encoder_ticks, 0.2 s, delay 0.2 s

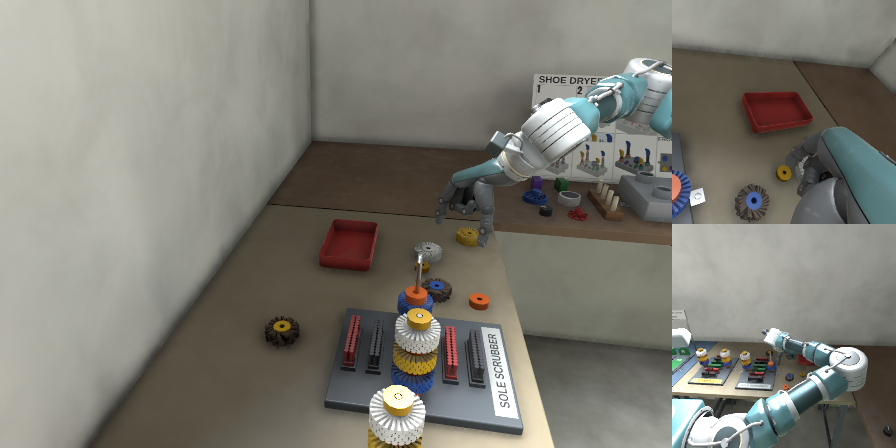R joints 126 62 -119 118 67 -84 107, 529 -268 162, 14 12 -98, 67 -75 0, 56, tips 15 -2 124, 15 95 126, 6 43 74, -10 40 66, -22 39 59. Torso joints 594. Base. Camera 649 488 538, 12 -88 -45, -99 -13 1
3485,2758,690,3395,2814,1092,3260,56,15,-2,124,15,95,126,6,43,74,-10,40,66,-22,39,59,594,0,0,2048

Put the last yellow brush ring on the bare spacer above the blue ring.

3476,2994,676,3420,2725,1179,3105,56,14,-2,124,15,95,125,6,43,74,-10,40,66,-21,39,59,593,0,0,2048
